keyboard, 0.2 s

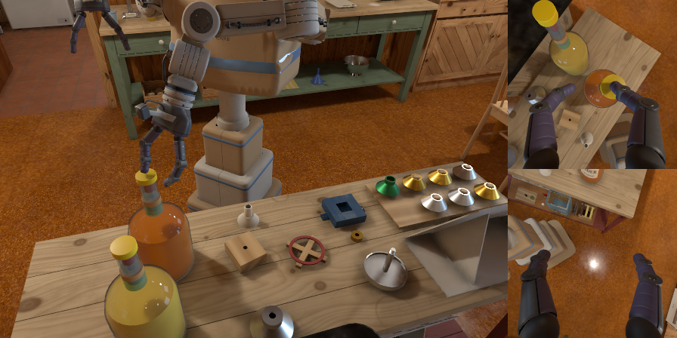R -448 366 1026, 11 90 -42, -86 -12 -49, 126, tips 0 -74 146, 0 74 147. L -198 461 559, -32 86 -40, -79 -1 61, 53, tips 0 36 147, 0 -34 147. Base. Camera 1549, 0 63 78, 100 -1 0

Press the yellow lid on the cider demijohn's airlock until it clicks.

R> w1 L> d8 r21 w10 x1
